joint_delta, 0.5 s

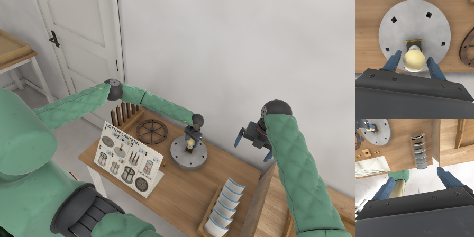R joints 3 113 10 115 116 -91 27, 569 -552 1350, 0 0 -100, 0 -100 0, 110. L joints 84 -1 -105 68 -90 73 -126, 813 -247 893, 0 -1 -100, 27 96 -1, 68. Torso joints 771. Base. Camera 2 -463 1981, 63 26 -73, 49 -86 11

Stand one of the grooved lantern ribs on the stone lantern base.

R501500500500500500500500 L523510513522511519511499
